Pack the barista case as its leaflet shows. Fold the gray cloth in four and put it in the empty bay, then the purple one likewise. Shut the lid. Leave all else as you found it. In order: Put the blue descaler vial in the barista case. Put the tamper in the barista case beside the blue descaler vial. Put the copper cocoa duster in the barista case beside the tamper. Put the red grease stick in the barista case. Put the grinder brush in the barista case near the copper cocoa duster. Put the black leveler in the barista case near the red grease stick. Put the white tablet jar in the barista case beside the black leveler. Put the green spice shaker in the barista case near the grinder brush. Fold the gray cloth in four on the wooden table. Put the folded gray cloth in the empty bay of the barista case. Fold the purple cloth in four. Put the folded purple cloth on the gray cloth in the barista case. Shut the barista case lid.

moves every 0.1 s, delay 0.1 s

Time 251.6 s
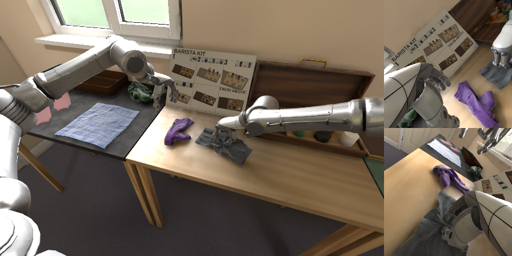C542 R533632377499600501417499555012t517541630i524569634m506569633r489544566e607543304 L474594394500600500443500418069t512492634i525406636m507407636r489457572e387561330 E517541

Rt497486503i501507502m500507502r500500505
Rt498487502r500500505
Rt498490502i501505501m500504501
Rt499492501i501504500m501503500r500500501
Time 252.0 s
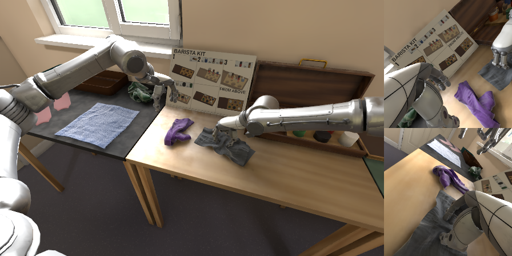C542 R533631377499600501417499555030t515529634i525575635m506575635r489543571e607543304 L474594394500600500443500417069t512492634i525406636m507407636r489457572e387561330 E517541

hold
Rt499497500i500500499m500499500
Rt500506499i499497499m500497499r500500499
Rt501515497i499492499m499494498r500500497
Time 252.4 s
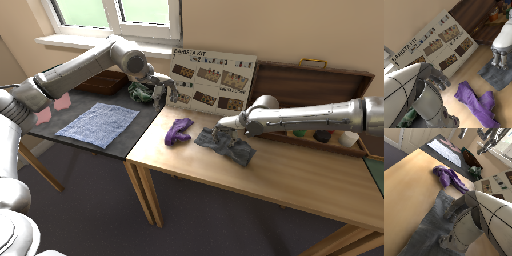C542 R533631377499600501417499555036t514525634i526578635m507577635r489543572e607543304 L474594394500600500443500417069t512492634i525406636m507407636r489457572e387561330 E517541

Rt502523494i499489498m499491497r500500497
Rt501520494i499491498m500492498r500500497
Rt500513496i499493498m500494498r500500497
Rt499506499m500496500r500500497
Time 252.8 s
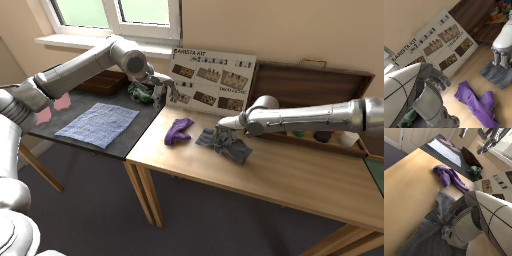C542 R533632377499600501417499555006t518545629i525567633m506568632r489543568e607543304 L474594394500600500443500418069t512492634i525406636m507407636r489457572e387561330 E517541

R500498498t499503500i500496500m500497500r500500497
Rt499504500i500495500m500496500r500501497
Rt499503500r500501497
Rt499501500r500501497
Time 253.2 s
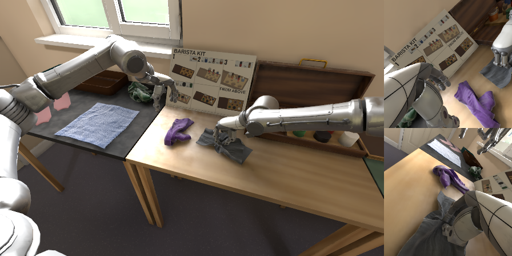C542 R533631377499600501417499555001t519548630i525565634m507565633r489544564e607543304 L474594394500600500443500418069t512492634i525406636m507407636r489457572e387561330 E517541

Rt499499501i500497500m500498500
Rt499500500r500501498
Rt499504499i499495499m500497499r500502499
Rt500507498i499494499m500495499
Rt500511496i499492498m500493498
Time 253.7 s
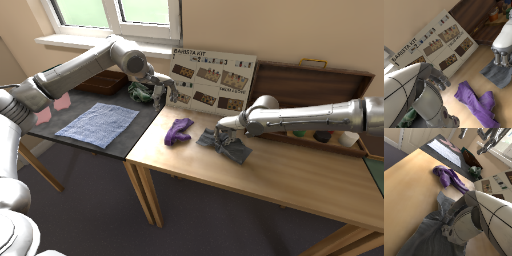C542 R533631377499600501417499555001t518547631i525563635m507563633r489547560e607543304 L474594394500600500443500417069t512492634i525406636m507407636r489457572e387561330 E517541

Rt500512495i499491497
R501499499t501513495i499490497m499493497e497501502
Rt501514495e497501502
R500499498t501514495m500492497
Rt501514494i498490496m500492497
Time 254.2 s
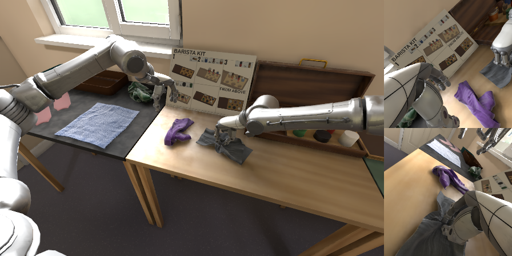C542 R533631377499600501417499555000t518547632i526563635m506563634r489547560e607542304 L474594394500600500443500417069t512492634i525406636m507407636r489457572e387561330 E517541

Rt501515494i498489496m500491496
Rt501515494
Rt501515494
Rt501515494
Rt501515494
Rt501515494
R501499498t501515494
R501497498t501515494
R500494499t501515494i498488496
R500492499t501515494
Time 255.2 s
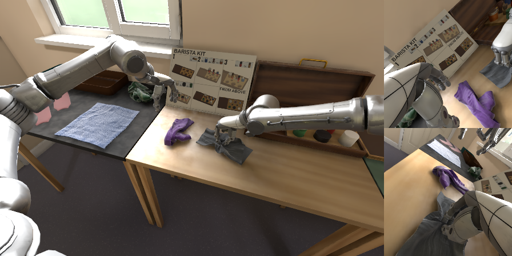C542 R533630377499600501417499555000t518547632i525564636m507562634r489547560e607542304 L474594394500600500443500417069t512492634i525406636m507407636r489457572e387561330 E517541

R500491498t501515494
R500490498t501516493m499490496
R500490499t501516493
R500490499t501516493
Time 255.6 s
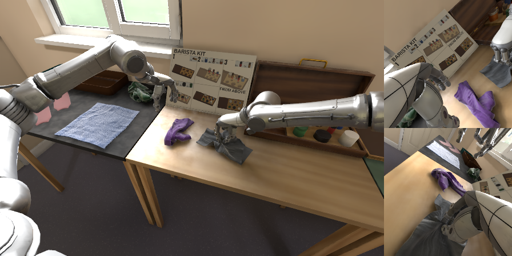C542 R533627377499600501417499555000t518547632i525563636m507562635r489547560e608540303 L474594394500600500443500418069t512492634i525406636m507407636r489457572e387561330 E517541

R500491498t501516493
R501491498t501516493i498487495
R501491498t501516493
R501491499t501516493e498496501
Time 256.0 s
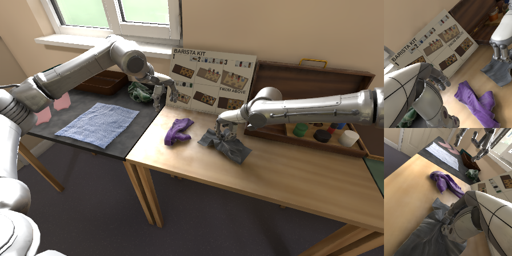C542 R533623377499600501417499555000t518547632i525563636m507562635r489547560e608538303 L474594394500600500443500417069t512492634i525406636m507407636r489457572e387561330 E517541

R500491499t501516493
R500492498t501516493
R500493498t501516493
Rt501516493
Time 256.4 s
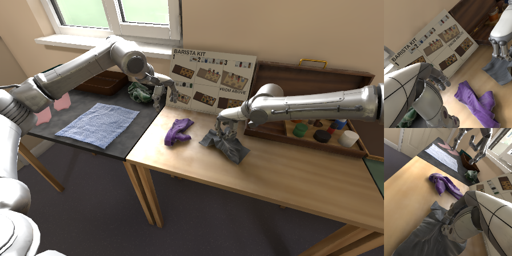C542 R533621377499600501417499555000t518547632i525563636m507562635r489547560e608536302 L474595394500600500443500418069t512492634i525406636m507407636r489457572e387561329 E517541

Rt501516493
Rt501516493
Rt501516493
Rt501516493
R500496498t501516493
R500493498t501516493
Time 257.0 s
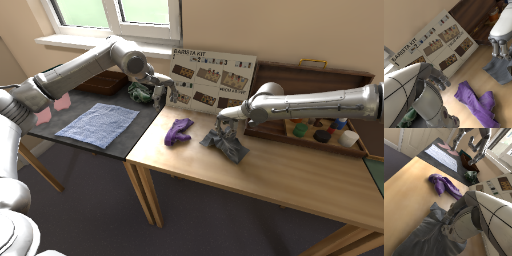C542 R533620377499600501417499555000t518547632i525563636m507562635r489547560e608536302 L474595394500600500443500418069t512492634i525406636m507407636r489457572e387561329 E517541

R501489498t501516493
R501486498t501516493
R501485499t501516493
R500485499t501516493
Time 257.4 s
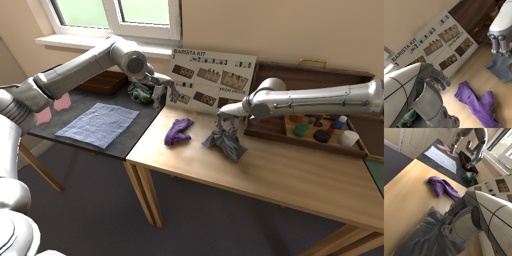C542 R533615377499600501417499555000t518547632i525563636m507562635r489547560e609534302 L474595394500600500443500418069t512492634i525406636m507407636r489457572e387561329 E517541

R500485498t501516493
R500485498t501516493
R500485498t501516493e498494500
R501485498t501516493e498494500
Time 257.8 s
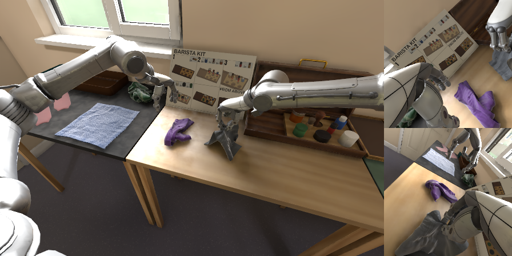C542 R533609377499600501417499556000t518547632i525563636m507562635r489547560e609531301 L474595394500600500443500417069t512492634i525406636m507407636r489457572e387561329 E517541

R501485499t501516493e498494500
R501485499t501516493
R501485499t501516493
R500485498t501516493
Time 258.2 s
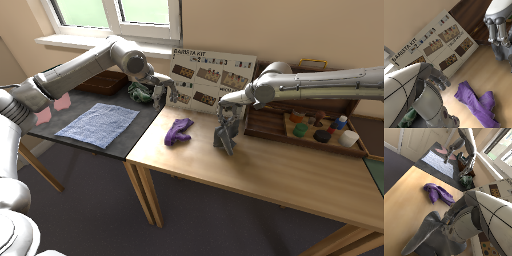C542 R533603377499600501417499555000t518547632i525563636m507562635r489547560e609527300 L474594394500600500444500417069t512492634i525406636m507407636r489457572e387561330 E517541

R500485498t501516493
R500486498t501516493
R501488499t501516493
R501491499t501516493
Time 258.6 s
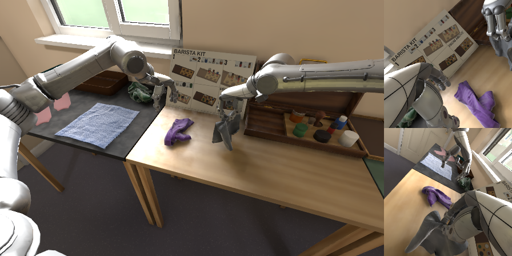C542 R533598377499600501417499555000t518547632i525563636m507562635r489547560e610524299 L474594394500600500443500418069t512492634i525406636m507407636r489457572e387561330 E517541

Rt501516493
R500498498t501516493
Rt501516493
Rt501516493
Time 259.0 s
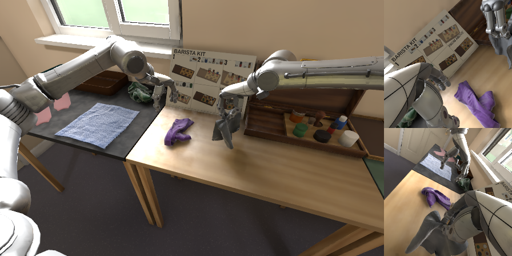C542 R533596377499600501417499555000t518547632i525563636m507562635r489547560e610523299 L474594394500600500443500417069t512492634i525406636m507407636r489457572e387561329 E517541

Rt501516493
Rt501516493
Rt501516493
Rt501516493
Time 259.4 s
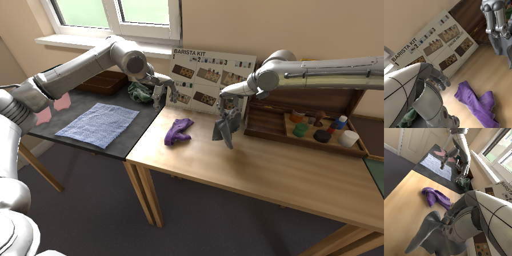C542 R533596377499600501417499555000t518547632i525563636m507562635r489547560e610523299 L474594394500600500443500418069t512492634i525406636m507407636r489457572e387561330 E517541

Rt501516493
Rt501516493
Rt501516493
Rt501516493
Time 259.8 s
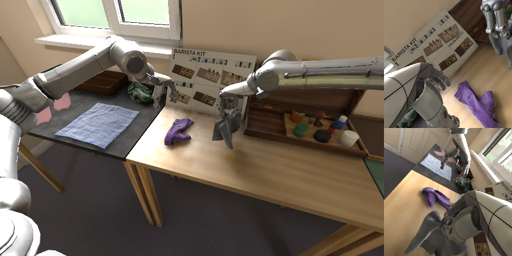C542 R533596377499600501417499555000t518547632i525563636m507562635r489547560e610523299 L474594394500600500443500417069t512492634i525406636m507407636r489457572e387561330 E517541

Rt501516493
Rt501516493
R501499497500498500500t501516493
R501499496500496500500t501516493
R502499494500493500500t501516493
R502498491500490500500t501516493
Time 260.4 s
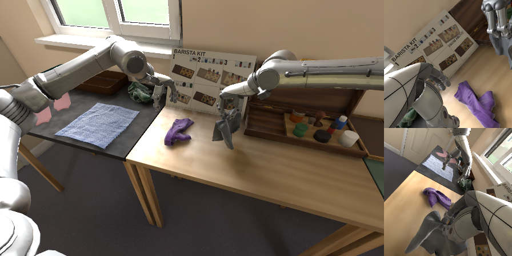C542 R533596376499600500415499552000t518547632i525563636m507562635r489547560e610524299 L474594394500600500443500417069t512492634i525406636m507407636r489457572e387561330 E517541

R503498489500487500500t501516493
R503498489500486500500t501516493
R503499489500486500500t501516493e502512501
R503499488500486500500t501516493e501509501
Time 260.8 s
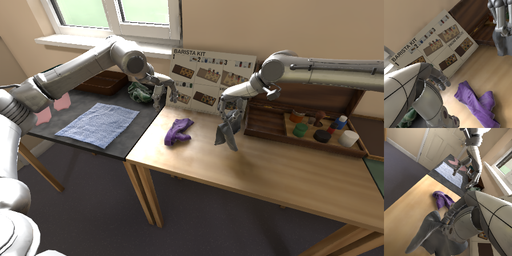C542 R534596372499600501406499535000t518547632i525563636m506562635r489547560e613529298 L474594394500600500443500418069t512492634i525406636m507407636r489457572e387561330 E517541

R503498488500486500500t501516493
R503498489500486500500t501516493
R503499489500486500500t501516493
R503499488500486500500t501516493
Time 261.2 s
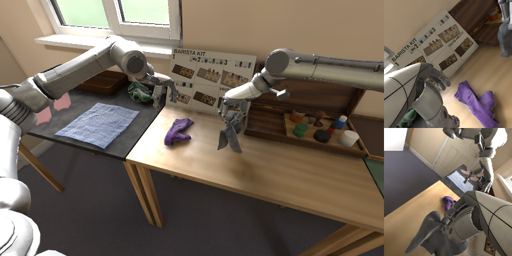C542 R535596368499600501401499515000t518547632i525563636m506562635r489547560e614532298 L474594394500600500443500417069t512492634i525406636m507407636r489457572e387561330 E517541

R503499488499485500500t501516493
R503498489499485499500t501516493
R502498489500486499500t501516493
R502499488500486500500t501516493e495503504
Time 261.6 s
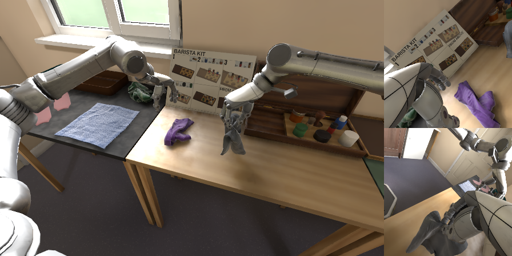C542 R536595364500600500400500493000t518547632i525563636m506562635r489547560e614536299 L474594394500600500443500417069t512492634i525406636m507407636r489457572e387561329 E517541

R503499488500486500500t501516493
R503499488499486500500t501516493
R503499488499486500500t501516493
R503499488500486500500t501516493
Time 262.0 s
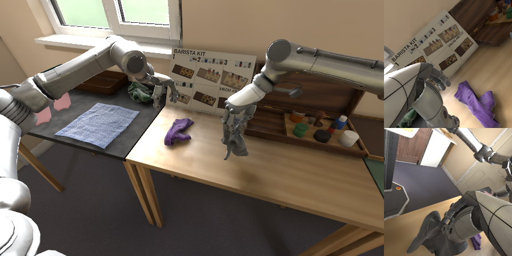C542 R537595359499600500404499473000t518547632i525563636m506562635r489547560e613537300 L474594394500600500443500417069t512492634i525406636m507407636r489457572e387561330 E517541

R502499488500486499500t501516493
R502500487500486499500t501516493
R501500486500486500500t501516493
R501501486500485500500t501516493
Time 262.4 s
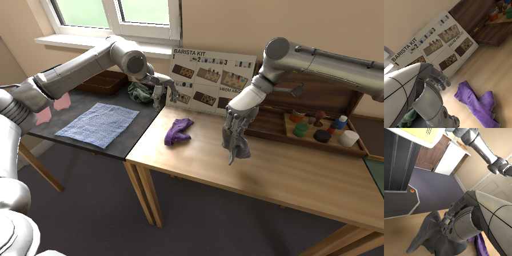C542 R538595354500600501411500454000t518547632i525563636m506562635r489547560e612539301 L474594394500600500443500418069t512492634i525406636m507407636r489457572e387561329 E517541

R501502485500485500500t501516493e495502503
R501503485499486500500t501516493e494501504
R500503484499486499500t501516493
R500504484500486499500t501516493
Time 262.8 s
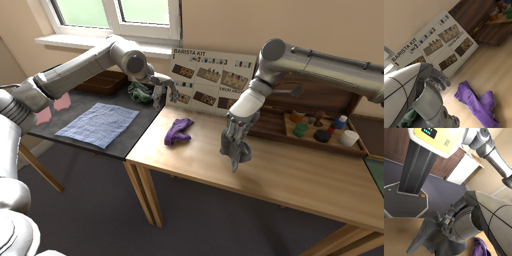C542 R538597348500600500423500436000t518547632i525563636m506562635r489547560e611539301 L474594394500600500443500417069t512492634i525406636m507407636r489457572e387561330 E517541

R499504483500486500500t501516493
R499504483500486500500t501516493
R500504483500486500500t501516493
R500504483500486500500t501516493
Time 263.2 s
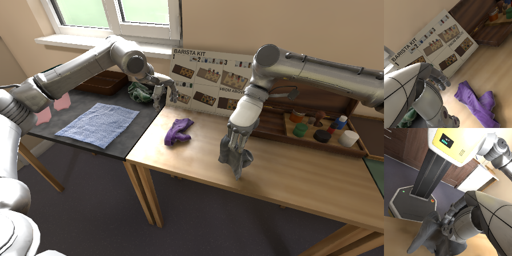C542 R537599342500600500438500421000t518547632i525563636m506562635r489547560e610541302 L474594394500600500443500417069t512492634i525406636m507407636r489457572e387561330 E517541

R499504484500486500500t501516493
R499504484500486500500t501516493e494500504
R500504485499487500500t501516493e494501504
R500503486499488500500t501516493
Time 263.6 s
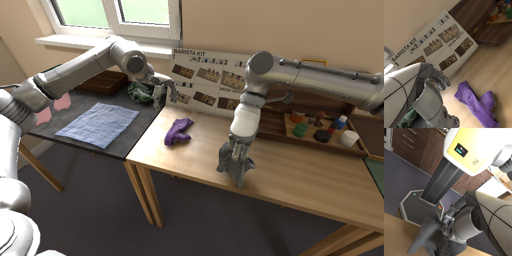C542 R537601335500600501456500410000t518547632i525563636m506562635r489547560e609542303 L474594394500600500443500417069t512492634i525406636m507407636r489457572e387561330 E517541

R500502490500491500500t501516493
R500501493500495500500t501516493
R500500496500498500500t501516493
Rt501516493
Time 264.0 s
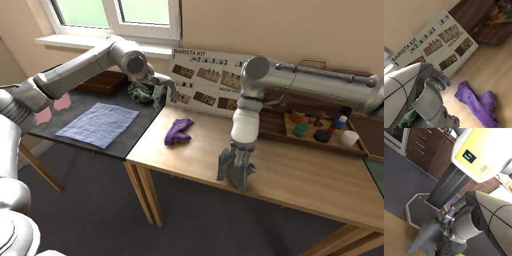C542 R537602332500600500466500406000t518547632i525563636m506562635r489547560e608543303 L474594394500600500443500417069t512492634i525406636m507407636r489457572e387561330 E517541

Rt501516493
Rt501516493
Rt501516493
Rt501516493
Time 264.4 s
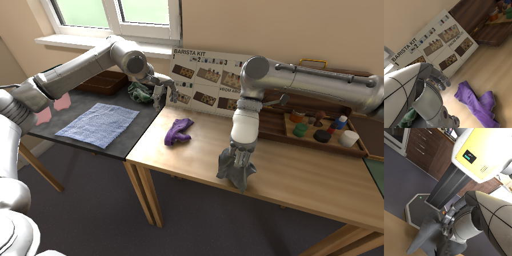C542 R537602332500600500466500406000t518547632i525563636m506562635r489547560e608543303 L474594394500600500443500418069t512492634i525406636m507407636r489457572e387561330 E517541

Rt501516493
Rt501516493
R500500497t501516493
R499500494t501516493
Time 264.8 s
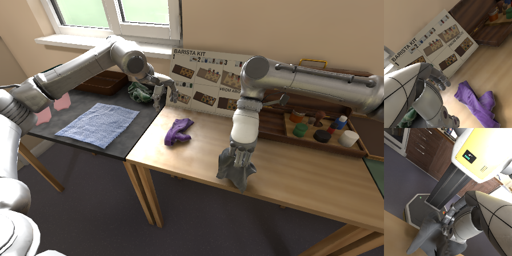C542 R537602332500600500466500406000t518547632i525563636m506562635r489547560e608543303 L474594394500600500443500418069t512492634i525406636m507407636r489457572e387561330 E517541

R499500491t501516493
R498500489t501516493
R498501489t501516493
R498502490t501516493
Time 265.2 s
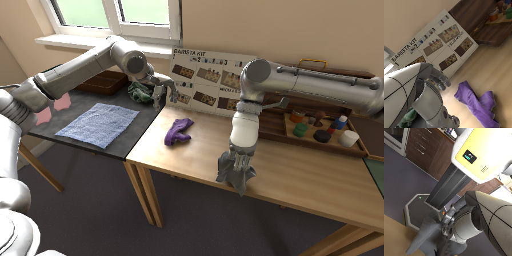C542 R536602329500600500466500406000t518547632i525563636m506562635r489547560e609543303 L474594394500600500443500418069t512492634i525406636m507407636r489457572e387561330 E517541

R499504493t501516493
R499506494t501516493
R500508496t501516493
R501509498t501516493
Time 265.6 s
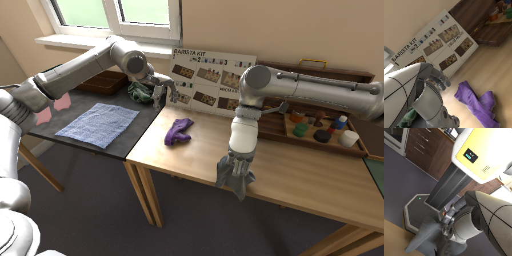C542 R535605326500600500466500406000t518547632i525563636m506562635r489547560e610545302 L474594394500600500443500417069t512492634i525406636m507407636r489457572e387561330 E517541

R501510499t501516493
R500510499t501516493e497505503
R500510500t501516493e497504502
R501510500t501516493
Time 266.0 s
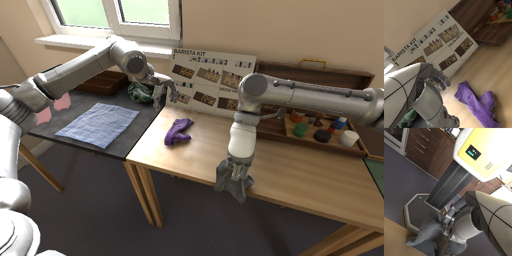C542 R535609326500600500466500406000t518547632i525563636m506562635r489547560e610547303 L474594394500600500443500417069t512492634i525406636m507407636r489457572e387561330 E517541

R501510500t501516493
R502509501t501516493
R502508503t501516493
R502508504t501516493
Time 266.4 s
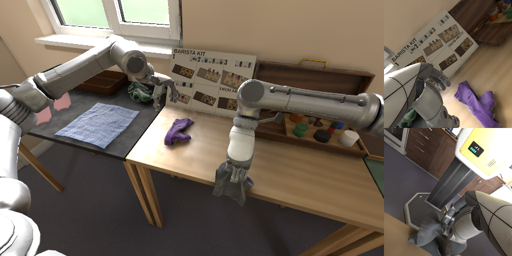C542 R535614327500600500466500406000t518547632i525563636m506562635r489547560e609549303 L474594394500600500443500417069t512492634i525406636m507407636r489457572e387561330 E517541

R502508505t501516493
R503508506t501516493
R503507506t501516493
R503507506t501516493
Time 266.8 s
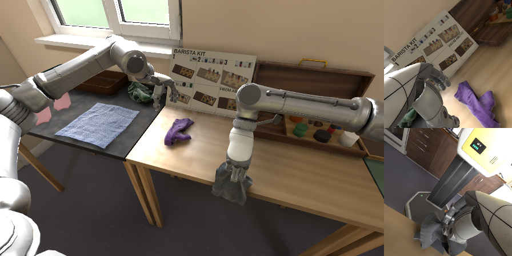C542 R536617330500600500466500406000t518547632i525563636m506562635r489547560e608552303 L474594394500600500443500417069t512492634i525406636m507407636r489457572e387561330 E517541

R503507506t501516493
R503506507t501516493
R503506507t501516493
R503506507t501516493
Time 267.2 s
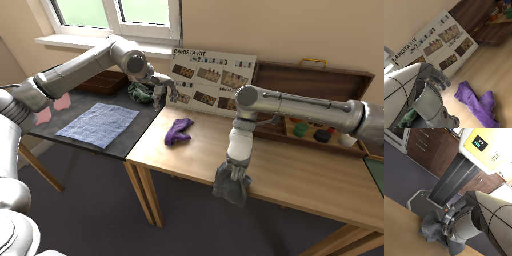C542 R537620333500600500466500406000t518547632i525563636m506562635r489547560e607554304 L474594394500600500443500417069t512492634i525406636m507407636r489457572e387561330 E517541

R504505508t501516493
R504504508t501516493
R503504508t501516493e493499504
R503504508t501516493e493499504
